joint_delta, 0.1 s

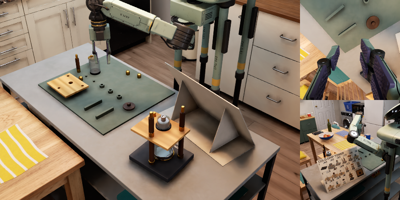R joints -44 115 68 94 68 110 68, 693 -52 1079, 6 9 -99, -82 58 0, 38. Torso joints 614. Base. Camera 1470 1071 1828, -56 -59 -58, -72 69 -1

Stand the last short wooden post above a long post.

R562508514504477484432500 B500500500
